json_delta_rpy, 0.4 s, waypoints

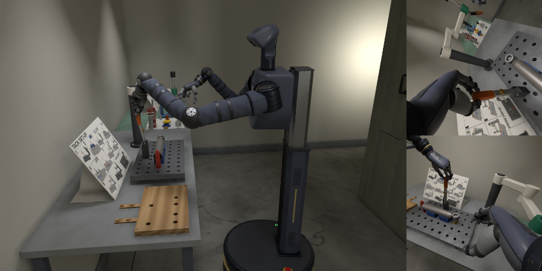R 479 -264 1086, 5 48 -87, 98 15 14, 62, tips 15 8 124, 24 85 125, 6 85 125, -10 40 66, -21 39 60. L 703 37 1097, 42 6 -91, -14 99 0, 16, tips 15 -32 124, 25 -62 125, 5 -62 125, -9 -40 64, -21 -39 57. Base. Camera 247 1463 1495, 8 -94 -34, -100 -7 -3

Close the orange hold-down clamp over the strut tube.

{"right": {"position": {"x": -0.3, "y": 0.1, "z": 0.2}, "grip": 0.65, "thumb": {"thumb_x": 0.1, "thumb_y": -0.6, "thumb_z": 0.0}, "index": {"index_x": 0.0, "index_y": 0.2, "index_z": 0.0}, "middle": {"middle_x": 0.0, "middle_y": 0.2, "middle_z": 0.0}, "ring": {"ring_x": -0.1, "ring_y": -0.1, "ring_z": 0.8}, "little": {"little_x": 0.5, "little_y": -0.1, "little_z": -0.7}}, "left": {"position": {"x": -0.3, "y": 0.4, "z": 0.6}, "grip": 0.00, "thumb": {"thumb_x": 4.3, "thumb_y": -39.0, "thumb_z": -20.0}, "index": {"index_x": -4.6, "index_y": 24.6, "index_z": -10.8}, "middle": {"middle_x": 0.1, "middle_y": 18.8, "middle_z": -8.7}, "ring": {"ring_x": 0.0, "ring_y": 0.0, "ring_z": -4.6}, "little": {"little_x": 0.2, "little_y": 0.0, "little_z": -2.9}}, "base": {"forward": 0.2, "left": 0.0, "turn_left": 0.0}}
